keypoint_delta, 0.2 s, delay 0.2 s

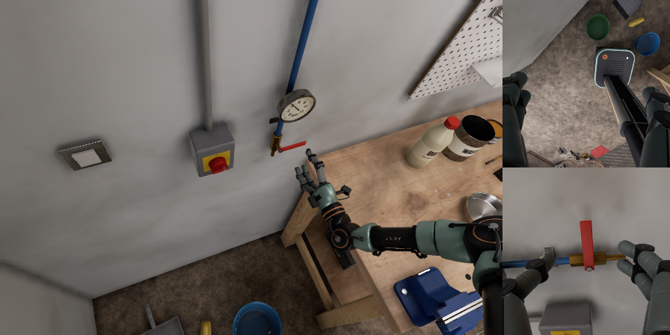R 223 769 467, -38 0 93, -3 100 -1, 71, tips 0 -45 146, 12 44 147, -12 44 147. L -122 563 -521, 0 100 0, 40 0 92, 126, tips 0 75 145, 12 -74 147, -12 -74 147. Camera 1865, 7 86 50, 100 -9 0

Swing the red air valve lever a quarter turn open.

R502500502500495500502504500t500500500i500500500m500500500 L500500499500500500500500500
